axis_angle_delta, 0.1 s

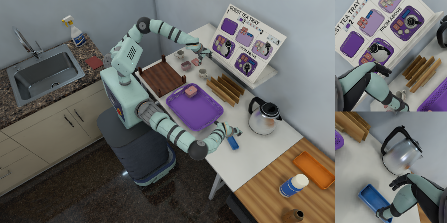R 452 -487 73, 0 1 -100, 96 -27 0, 60, tips 13 3 105, 18 76 105, 4 76 106. L 550 -72 352, 0 0 -100, -100 0 0, 80, tips 13 7 104, 18 -86 105, 3 -85 105. Base. Camera -168 -834 1318, 26 50 -83, 82 -56 -8

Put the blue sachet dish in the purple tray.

right position: 0.0 -0.6 -0.1; rotation: -0.35 0.75 -0.56 0.6; gripper: 6.0; thumb: 0.0 0.0 0.0; index: 0.0 0.0 0.0; middle: 0.0 0.0 0.0
left position: 0.0 0.0 0.0; gripper: 7.9; thumb: 0.0 0.0 0.0; index: 0.0 0.0 0.0; middle: 0.0 -0.1 0.0
base: 0.0 0.0 0.0
